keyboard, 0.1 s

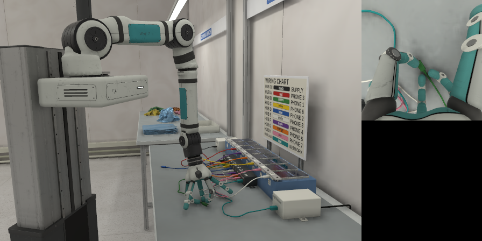R 78 507 1127, 19 95 -26, -57 33 75, 29, tips 0 -23 133, 113 -36 129, 14 18 133, -13 18 133, -113 -37 129. Base. Camera 1366, 0 16 99, 100 3 0

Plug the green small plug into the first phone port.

> f2
